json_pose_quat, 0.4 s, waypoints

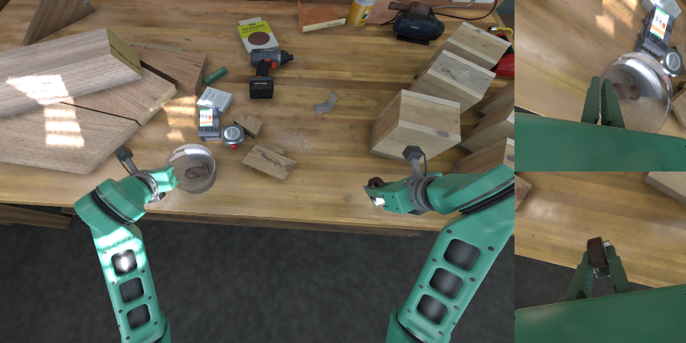R 347 -343 87, 36 6 -93, 19 -98 1, 23. L 523 189 68, 61 -10 -78, 0 -99 12, 6. Base. Head -12 68. Camera 256 -12 597, 37 -8 -93, -20 -98 0
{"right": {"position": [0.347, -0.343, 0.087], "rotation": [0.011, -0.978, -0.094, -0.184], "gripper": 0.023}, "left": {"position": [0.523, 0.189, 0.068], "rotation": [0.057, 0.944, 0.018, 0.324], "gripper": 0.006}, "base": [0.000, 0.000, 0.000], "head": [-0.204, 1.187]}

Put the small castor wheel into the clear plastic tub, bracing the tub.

{"right": {"position": [0.352, -0.330, 0.110], "rotation": [0.012, -0.978, -0.094, -0.183], "gripper": 0.014}, "left": {"rotation": [0.056, 0.944, 0.017, 0.324], "gripper": 0.004}, "head": [-0.202, 1.187]}
